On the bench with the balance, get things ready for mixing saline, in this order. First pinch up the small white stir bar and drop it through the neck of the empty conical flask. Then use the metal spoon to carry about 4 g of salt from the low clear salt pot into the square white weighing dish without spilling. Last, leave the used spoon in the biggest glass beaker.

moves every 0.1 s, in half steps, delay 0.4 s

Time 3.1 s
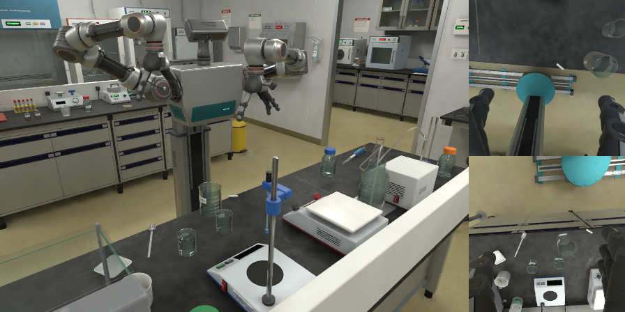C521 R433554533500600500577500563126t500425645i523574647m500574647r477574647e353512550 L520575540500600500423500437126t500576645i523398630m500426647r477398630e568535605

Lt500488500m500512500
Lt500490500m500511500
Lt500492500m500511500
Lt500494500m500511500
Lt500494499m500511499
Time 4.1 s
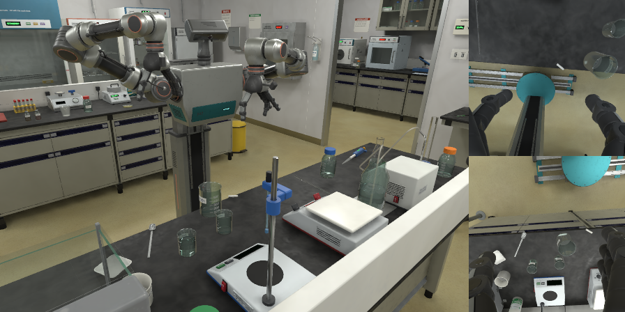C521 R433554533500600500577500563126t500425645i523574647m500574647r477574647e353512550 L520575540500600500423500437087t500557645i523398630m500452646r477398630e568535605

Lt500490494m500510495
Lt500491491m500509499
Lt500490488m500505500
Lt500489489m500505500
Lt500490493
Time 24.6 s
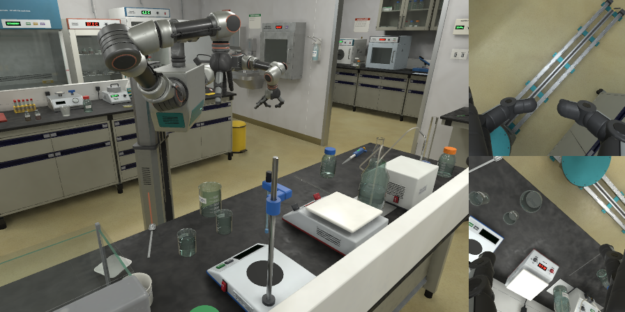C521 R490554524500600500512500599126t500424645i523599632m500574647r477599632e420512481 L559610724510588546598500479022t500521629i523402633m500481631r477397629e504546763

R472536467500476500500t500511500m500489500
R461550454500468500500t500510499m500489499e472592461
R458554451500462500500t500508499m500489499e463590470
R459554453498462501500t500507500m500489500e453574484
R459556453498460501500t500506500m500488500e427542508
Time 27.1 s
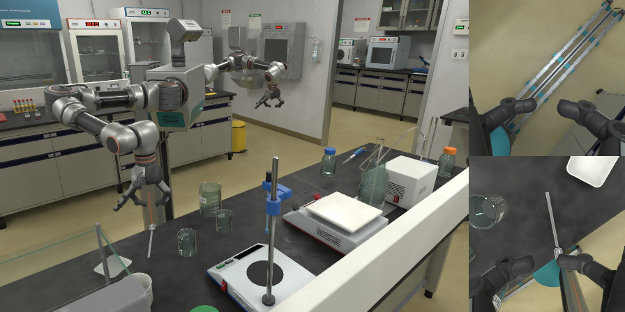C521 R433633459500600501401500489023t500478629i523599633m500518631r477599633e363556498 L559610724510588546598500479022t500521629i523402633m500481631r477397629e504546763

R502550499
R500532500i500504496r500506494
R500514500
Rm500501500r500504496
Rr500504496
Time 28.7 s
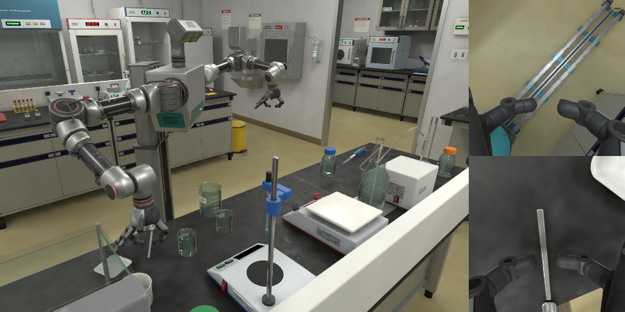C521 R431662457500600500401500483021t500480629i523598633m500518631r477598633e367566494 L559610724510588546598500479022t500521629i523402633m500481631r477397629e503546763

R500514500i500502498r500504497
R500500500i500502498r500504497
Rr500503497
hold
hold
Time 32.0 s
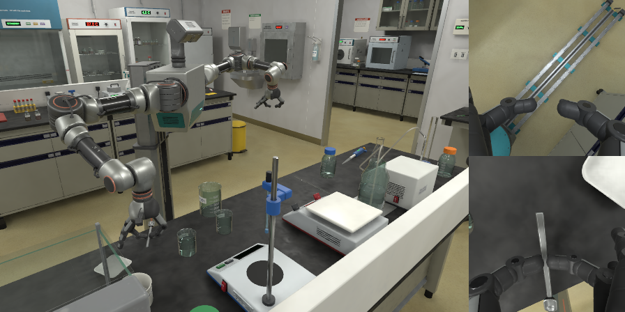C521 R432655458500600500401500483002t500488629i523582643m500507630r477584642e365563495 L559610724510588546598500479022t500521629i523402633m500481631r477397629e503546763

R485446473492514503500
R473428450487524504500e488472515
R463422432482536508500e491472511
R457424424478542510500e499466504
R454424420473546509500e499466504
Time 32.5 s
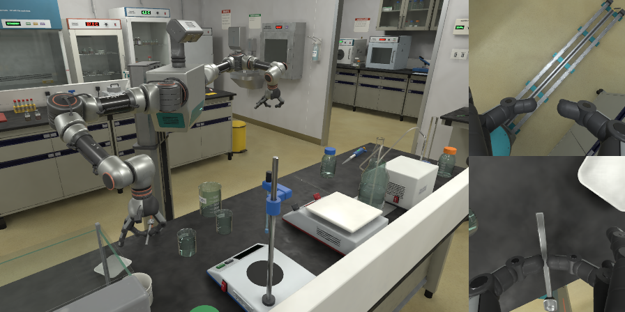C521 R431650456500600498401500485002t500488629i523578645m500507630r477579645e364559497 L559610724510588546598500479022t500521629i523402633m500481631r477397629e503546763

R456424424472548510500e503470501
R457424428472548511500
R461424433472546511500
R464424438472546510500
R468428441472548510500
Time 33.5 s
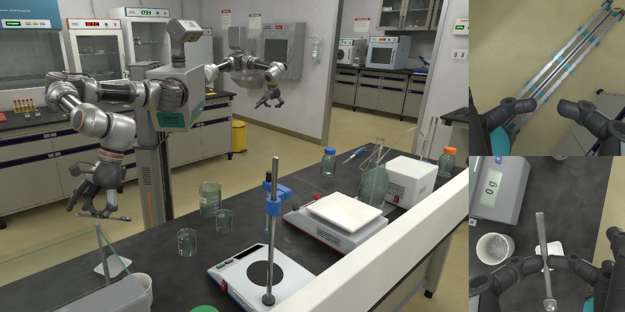C521 R409609419468589466424497564002t500488629i523578645m500507630r477579645e370542494 L559610724510588546598500479022t500521629i523402633m500481631r477397629e504546763

R538534445489548525500
R538538451490544520500
R535542461491536518500
R523540475494524513500
R513534489496510508500
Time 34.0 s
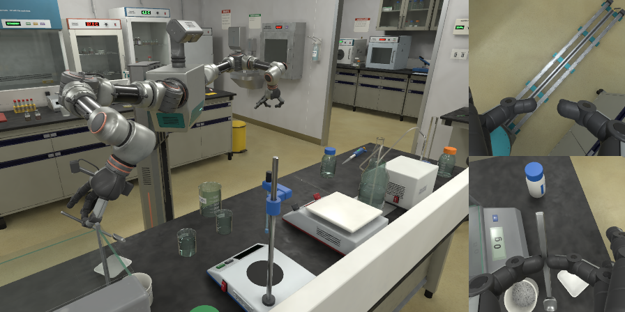C521 R413609404439575476460497592002t500488629i523578645m500507630r477579645e396545475 L559610724510588546598500479022t500521629i523402633m500481631r477397629e504546763

R504518499
R500506500498500501500
hold
hold
hold
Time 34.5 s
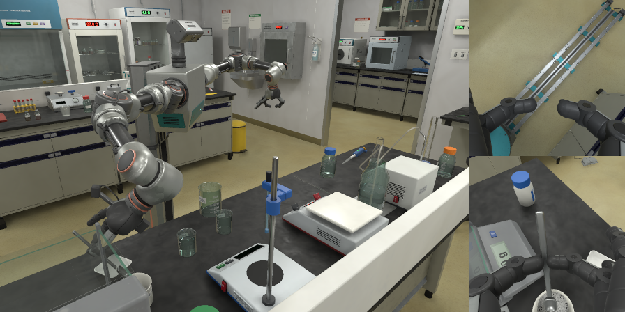C521 R419618397426567489484499599002t500488629i523578645m500507630r477579645e414555468 L559610724510588546598500479022t500521629i523402633m500481631r477397629e503546763

hold
R506510504499500504500
R513520506499500511500
R524534509498500518500
R528546509497500522500
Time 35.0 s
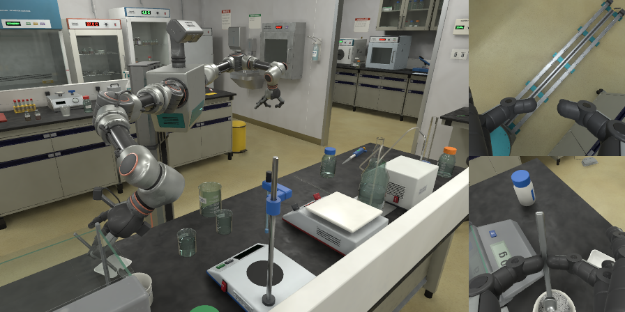C521 R419618397426566488484500599002t500488629i523578645m500507630r477579645e414555468 L559610724510588546598500479022t500521629i523402633m500481631r477397629e503546763

R522556508498500518500
R510556505
R501544502499500498500
R496530501501500491500
R496520499504500480500
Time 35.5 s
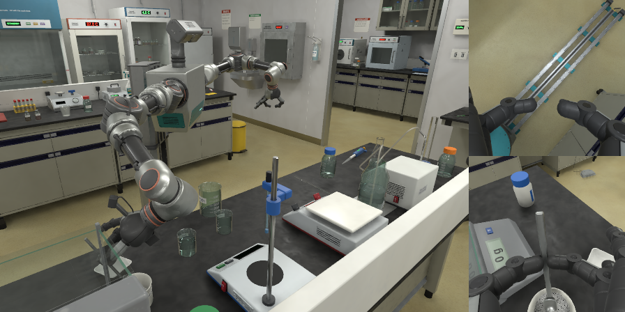C521 R423627399418556487484500599002t500488629i523578645m500507630r477579645e425562466 L559610724510588546598500479022t500521629i523402633m500481631r477397629e503546763

R496518499504500469500
R497518499506500466500
R500518500506500468500
R502518499505500471500
R502516499505500471500e466490505
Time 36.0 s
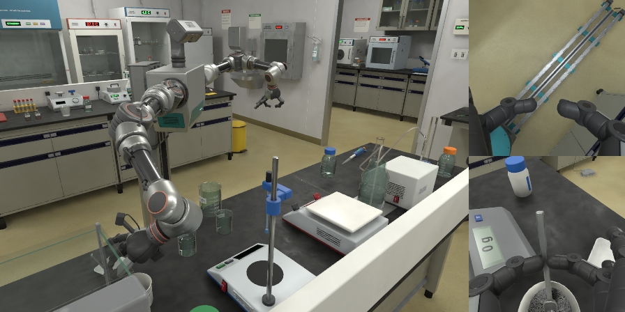C521 R423637399423562488484500599002t500488629i523578645m500507630r477579645e424561466 L559610724510588546598500479022t500521629i523402633m500481631r477397629e503546763

R494510500504500469500e458486508
R485506499504500467500
R478504497506500466500
R478504497507500464500
R477506495507500464500
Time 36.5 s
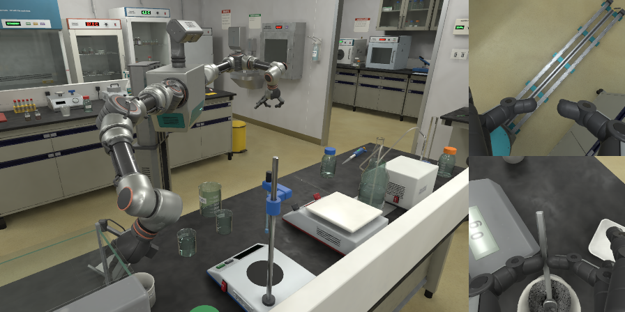C521 R424642399443582491484500599002t500488629i523578645m500507630r477579645e415557468 L559610724510588546598500479022t500521629i523402633m500481631r477397629e503546763

R477508495504500463500
R480510496504500463500
R480512498507500464500
R482512498507500464500
R484510497505500465500
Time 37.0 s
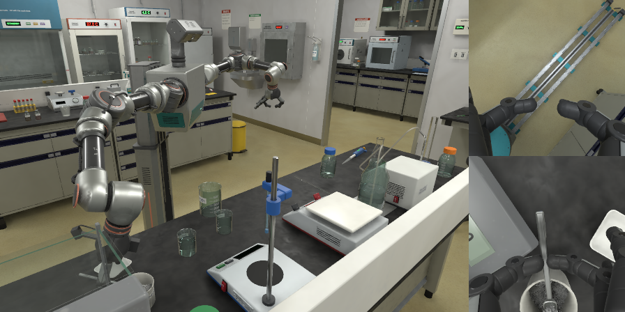C521 R419644399472596496484499599002t500488629i523578645m500507630r477579645e403555471 L559610724510588546598500479022t500521629i523402633m500481631r477397629e503546763

R485508499506500466500
R486506503506500468500
R481498513502500476500
R472486524502500487500
R462476538501502496500e439484533
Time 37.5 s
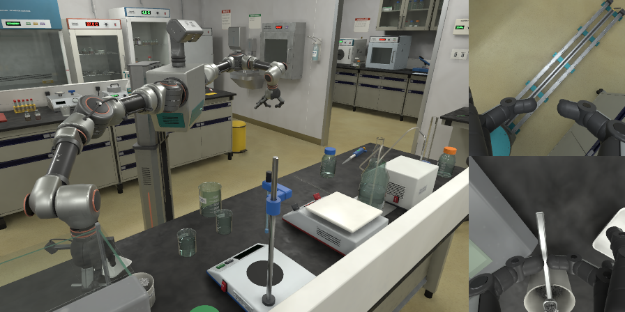C521 R415647398506600501485499599002t500488629i523578645m500507630r477579645e394563475 L559610724510588546598500479022t500521629i523402633m500481631r477397629e503546763

R453474548e432472544
R448480553500502500500
R446492554502504499500
R446502554
R449510551
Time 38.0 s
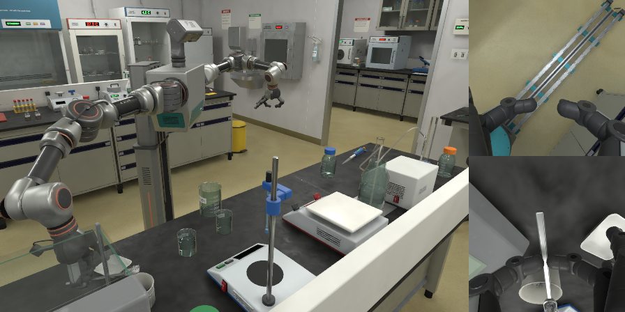C521 R408644404520598503485500599002t500488629i523578645m500507630r477579645e380562482 L559610724510588546598500479022t500521629i523402633m500481631r477397629e503546763

R455526547499502498500
R461542541
R467546534502502499500
R472540529
R481528519500502500500
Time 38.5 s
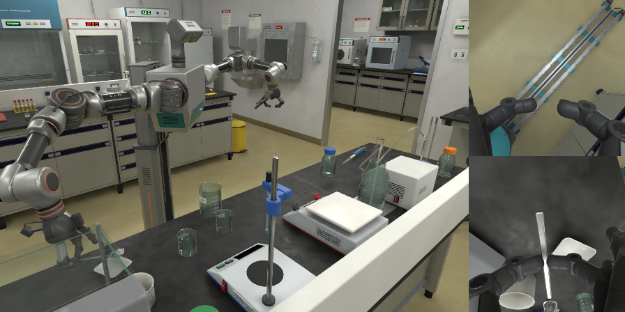C521 R394644419521598503487500599002t500488629i523578645m500507630r477579645e366558495 L559610724510588546598500479022t500521629i523402633m500481631r477397629e503546763

R489516512
R494506506
hold
hold
hold
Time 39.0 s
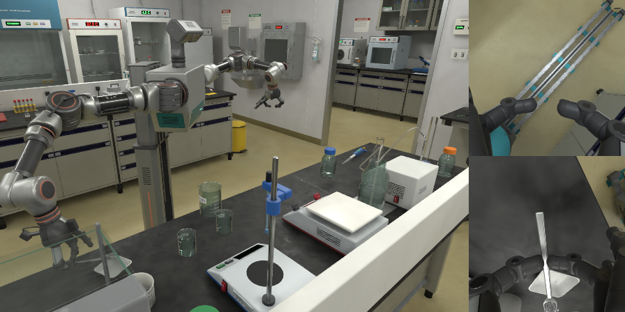C521 R387654426521598503489500599002t500488629i523578645m500507630r477579645e362562500 L559610724510588546598500479022t500521629i523402633m500481631r477397629e503546763

R501496491498492507500
R502490480496480514500
R502484470494470521500
R506482462492464526500
R513480462491460528500e537472465
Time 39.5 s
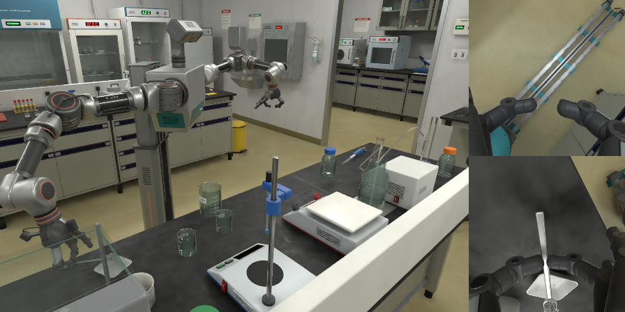C521 R386654427521598503489500599002t500488629i523578645m500507630r477579645e362561499 L559610724510588546598500479022t500521629i523402633m500481631r477397629e504546763

R515480463491458528500
R518480466491460528500
R523480469491460528500
R528482471491458528500
R532482477491462528500
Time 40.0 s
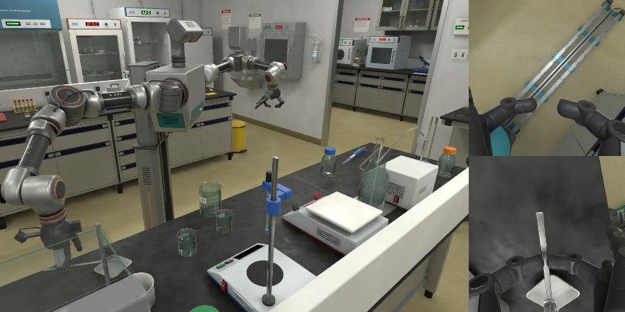C521 R387649418498600499458500591002t500488629i523578645m500507630r477579645e371554490 L559610724510588546598500479022t500521629i523402633m500481631r477397629e504546763

R530476488484472533500
R528470501478482535500e540440489
R527464512475490538500e547442489
R529464518471494539500e556450483
R534468520469494540500e561464480
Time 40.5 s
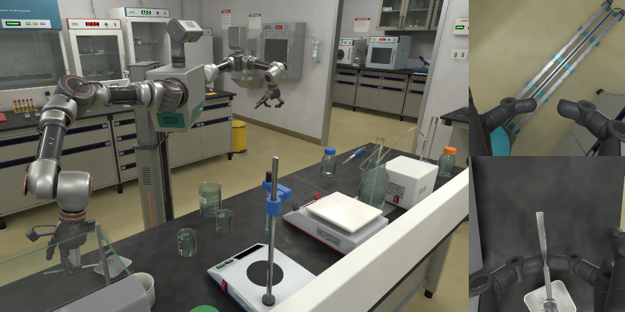C521 R394644410474595485429492570002t500488629i523578645m500507630r477579645e383542483 L559610724510588546598500479022t500521629i523402633m500481631r477397629e504546763

R534472520470494542500e559484476
R535478522470494542500
R538480525469494540500
R539484527469496540500
R539488529467496541500
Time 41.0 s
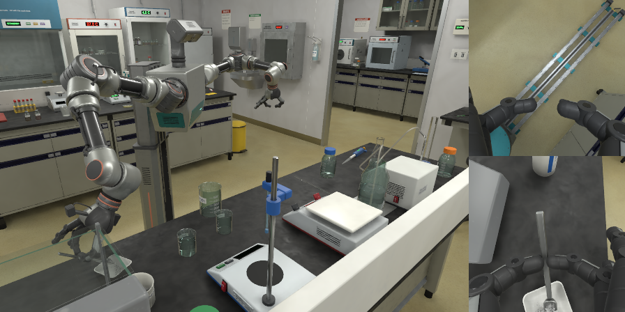C521 R401635413446573458427483566002t500488629i523578645m500507630r477579645e397531479 L559610724510588546598500479022t500521629i523402633m500481631r477397629e504546763

R540496531468496542500
R537500530470496542500
R532502525475496534500
R523504520481498525500
R511502513488500515500
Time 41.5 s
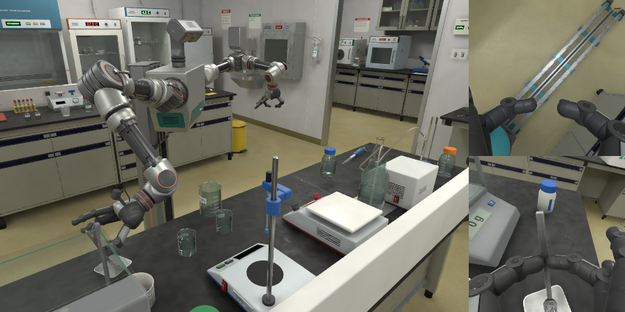C521 R411629420429534438430476568002t500488629i523578645m500507630r477579645e413541470 L559610724510588546598500479022t500521629i523402633m500481631r477397629e504546763

hold
hold
R500498500
R499488498
R499470496501502497500
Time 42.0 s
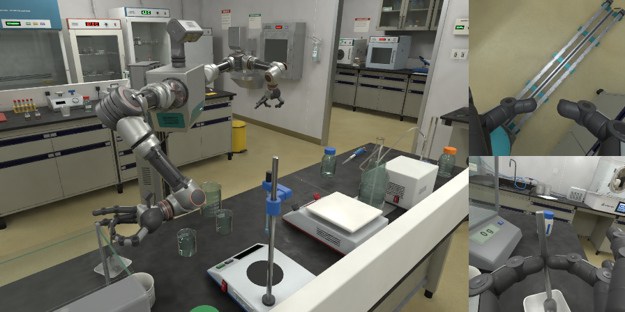C521 R418629425426506433434473570002t500488629i523578645m500507630r477579645e420552467 L559610724510588546598500479022t500521629i523402633m500481631r477397629e504546763

R499446485501508491500
R500424475501514485500e478434516
R501412466502520480500e482422521
R502410461502522476500e487424523
R501426458501524472500e490440520
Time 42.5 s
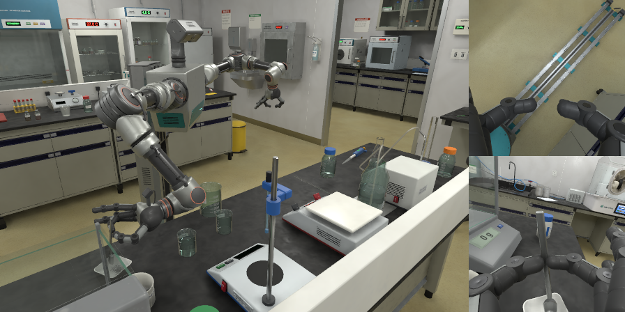C521 R418625424425508434435474571002t500488629i523578645m500507630r477579645e417547468 L559610724510588546598500479022t500521629i523402633m500481631r477397629e503546763

R502450457501526470500
R501478453502530468500
R500502449503532465500
R502522451502532463500
R504538454502532463500
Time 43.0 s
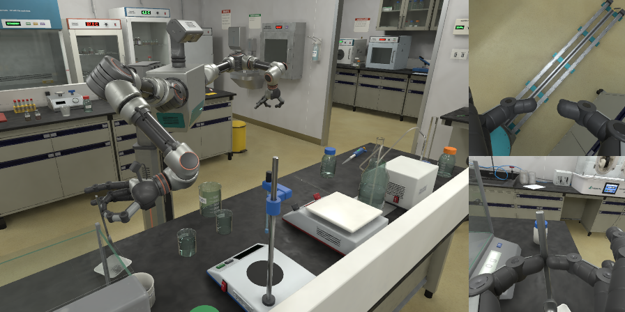C521 R418604415417526450446486583002t500488629i523578645m500507630r477579645e414531473 L559610724510588546598500479022t500521629i523402633m500481631r477397629e504546763

R504554461501530466500
R504560469502526470500
R503548478501518477500
R504530486499512485500
R501514496
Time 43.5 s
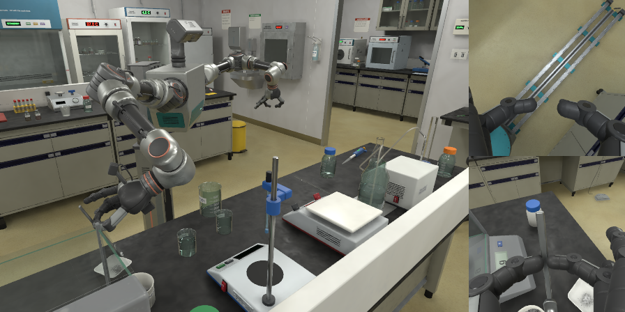C521 R419609402419555477471497596002t500488629i523578645m500507630r477579645e415542470 L559610724510588546598500479022t500521629i523402633m500481631r477397629e503546763

R500504500499500498500
hold
hold
R506514500
R513528502
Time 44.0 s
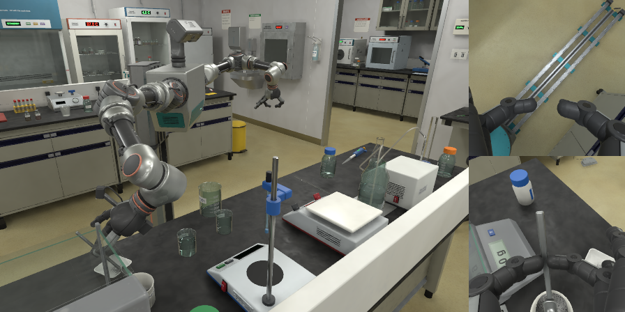C521 R419618398426566488484500599002t500488629i523578645m500507630r477579645e418548468 L559610724510588546598500479022t500521629i523402633m500481631r477397629e504546763

R520542504501500502500
R523552505
R516560505
R507558502
R504546501499500496500
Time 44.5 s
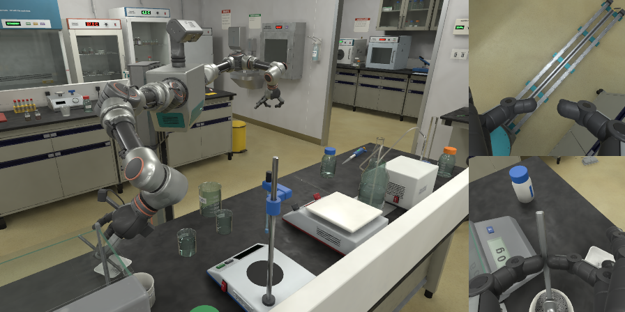C521 R421622399426567488484500599002t500488629i523578645m500507630r477579645e420551467 L559610724510588546598500479022t500521629i523402633m500481631r477397629e504546763

R503534501501500491500
R501522502503500484500
R503518501502500476500
R502514499504500473500
R499514498506500473500
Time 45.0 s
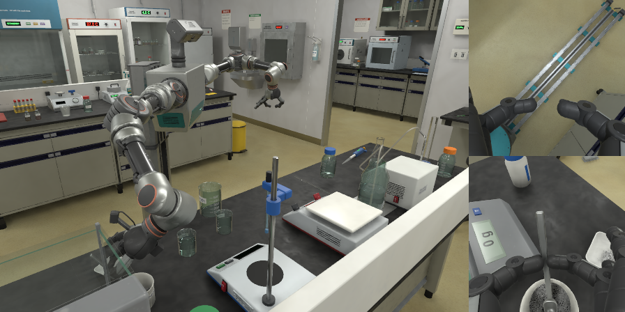C521 R425637399427567488484500599002t500488629i523578645m500507630r477579645e424558466 L559610724510588546598500479022t500521629i523402633m500481631r477397629e504546763

R491510499506500468500
R484506497506498466500
R478504497505500465500
R478504497506500462500e453484511
R478506497506500462500
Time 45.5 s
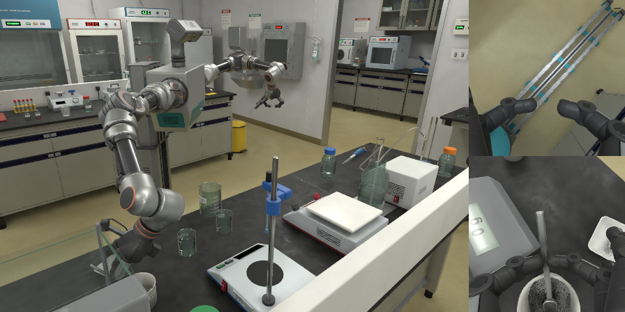C521 R425642400443582491484500599002t500488629i523578645m500507630r477579645e419553467 L559610724510588546598500479022t500521629i523402633m500481631r477397629e503546763

R480510496507500464500
R480510496505500465500
R482512498504500463500
R484512497504500463500
R484510497505500465500
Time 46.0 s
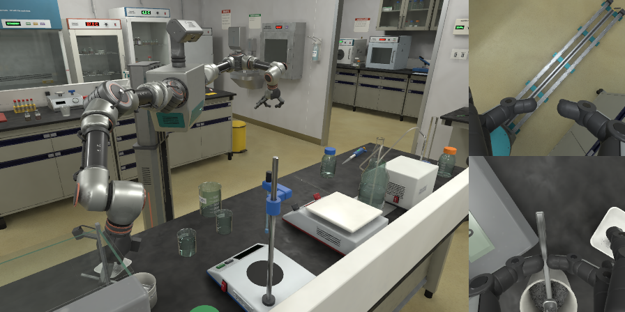C521 R420644399474596496484500599002t500488629i523578645m500507630r477579645e408549470 L559610724510588546598500479022t500521629i523402633m500481631r477397629e503546763

R487508498506498468500
R488506502505496471500
R482494508504494480500
R471482514501490491500
R465476520501484497500
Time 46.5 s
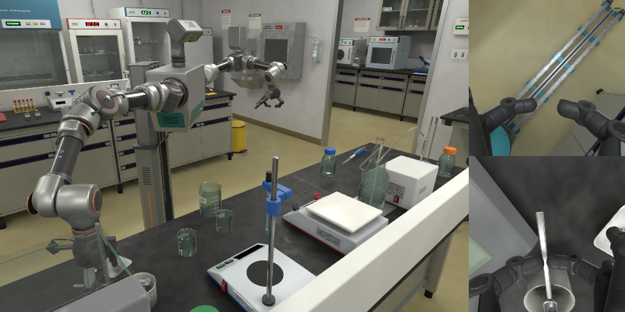C521 R416647398507600501484500599002t500488629i523578645m500507630r477579645e398555473 L559610724510588546598500479022t500521629i523402633m500481631r477397629e503546763

R460476526501478497500
R457486529500476500500
R455494530500476500500
R455500530500476500500
R457506529500476500500
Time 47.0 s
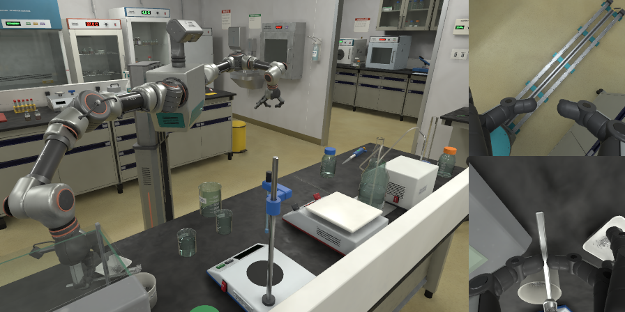C521 R410643402519598505474500596002t500488629i523578645m500507630r477579645e390555477 L559610724510588546598500479022t500521629i523402633m500481631r477397629e503546763

R461520528502478499500
R465532527502480499500
R472534522500484500500
R476530516501486502500
R485520511501490502500
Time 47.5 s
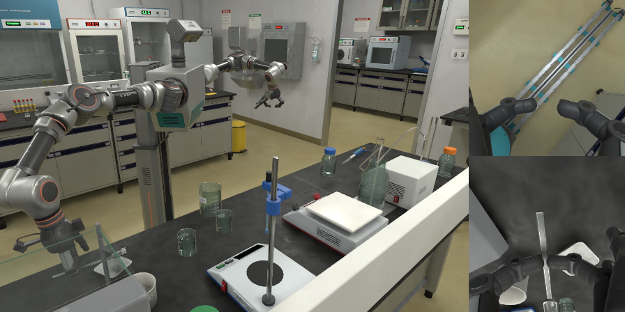C521 R398643410518598509452501588002t500488629i523578645m500507630r477579645e382553481 L559610724510588546598500479022t500521629i523402633m500481631r477397629e503546763

R492512507
R495504504500498500500
hold
R500500500
hold
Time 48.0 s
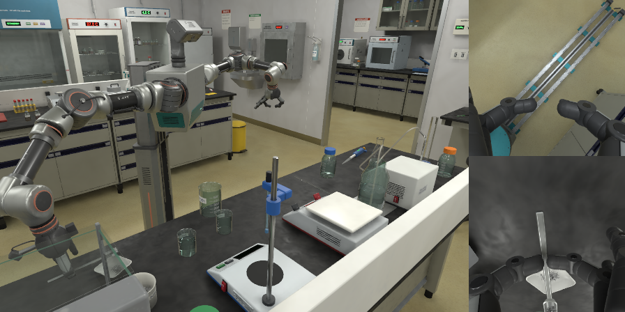C521 R391651415516598512442500581002t500488629i523578645m500507630r477579645e380556483 L559610724510588546598500479022t500521629i523402633m500481631r477397629e503546763

hold
hold
R497496503496504508500
R492490507493510517500e492464509
R487484513490518527500
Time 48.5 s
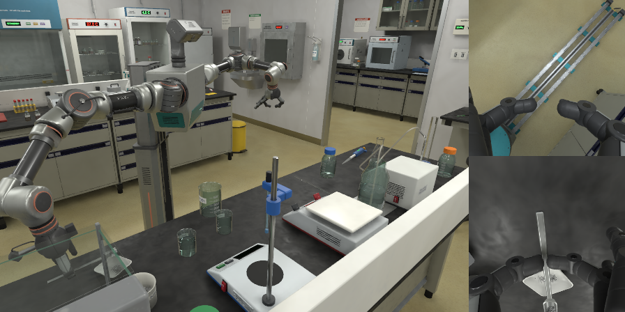C521 R391651415516598512441500581002t500488629i523578645m500507630r477579645e380557483 L559610724510588546598500479022t500521629i523402633m500481631r477397629e504546763

R484480516486524534500
R488478521486524539500
R492478522484524539500
R498478520484524539500
R504478520486522541500
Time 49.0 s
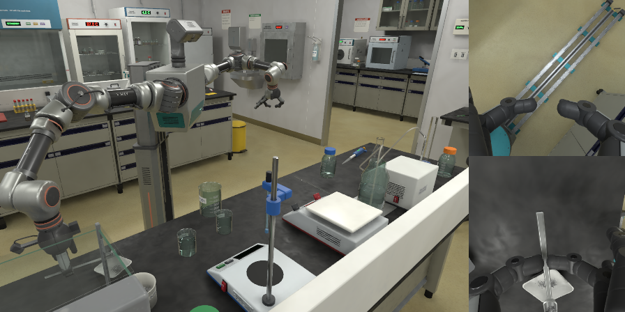C521 R388649417502600505450497586002t500488629i523578645m500507630r477579645e380544485 L559610724510588546598500479022t500521629i523402633m500481631r477397629e504546763

R513472519487518542500
R521466518487514544500
R527466518488512546500
R529468518488512546500
R531470517486512547500e586508480
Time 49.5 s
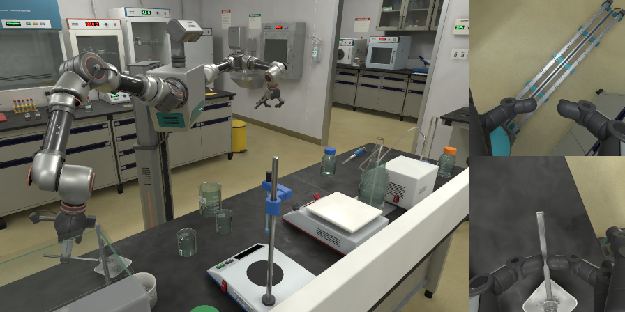C521 R387643422464593494471495596002t500488629i523578645m500507630r477579645e400525480 L559610724510588546598500479022t500521629i523402633m500481631r477397629e504546763

R535474516486512547500
R539480516486512547500
R541482516486514547500
R543486515489514548500
R545492514489512548500
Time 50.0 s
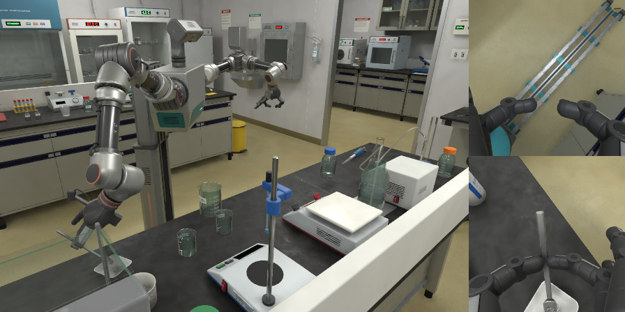C521 R394633427428569489483498598002t500488629i523578645m500507630r477579645e426523474 L559610724510588546598500479022t500521629i523402633m500481631r477397629e504546763

R547496514486512547500
R545500514486512545500e512598479
R535502511489510537500e508590485
R524502509492508528500e499568492
R513500506497504516500e499538496
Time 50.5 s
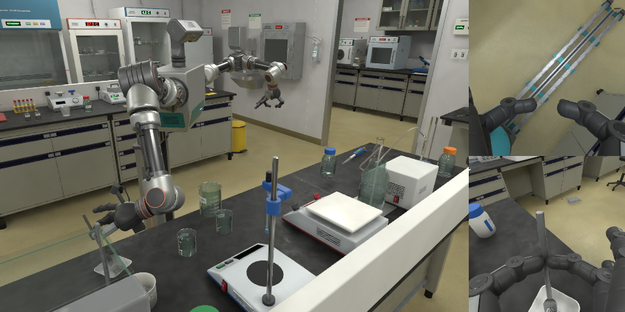C521 R406629431405531492493505600002t500488629i523578645m500507630r477579645e437541468 L559610724510588546598500479022t500521629i523402633m500481631r477397629e504546763

R503500503e500510500
hold
hold
hold
hold
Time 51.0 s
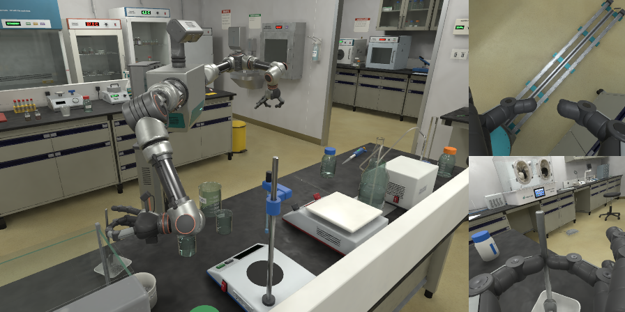C521 R413628433400505497497511599002t500488629i523578645m500507630r477579645e438555466 L559610724510588546598500479022t500521629i523402633m500481631r477397629e504546763

hold
R500500500498500501500
hold
hold
R500486500e516478503
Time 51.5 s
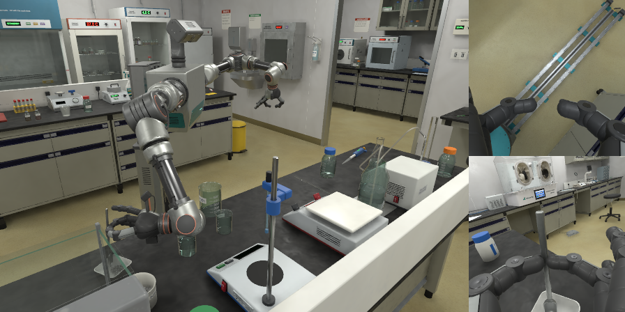C521 R413628433400505497497511599002t500488629i523578645m500507630r477579645e438555466 L559610724510588546598500479022t500521629i523402633m500481631r477397629e503546763

R500468500e536456507
R503442501e556428515
R504424507501502497500e545414521
R510428522499508492500e520416523
R515444539499516485500e507428521
